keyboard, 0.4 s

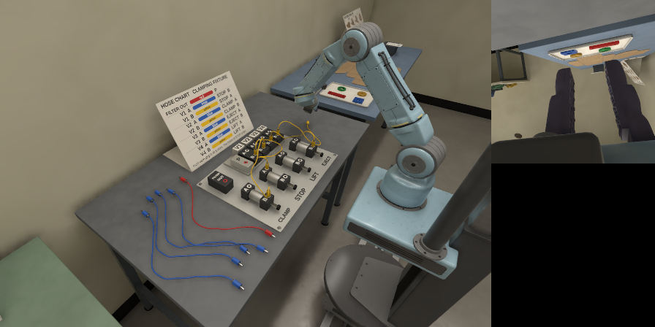R 329 641 1166, 45 69 56, -78 0 63, 26. Base. Camera 747, -1 64 76, 100 1 0

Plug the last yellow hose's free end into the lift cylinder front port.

> a5 f22 s5 q20
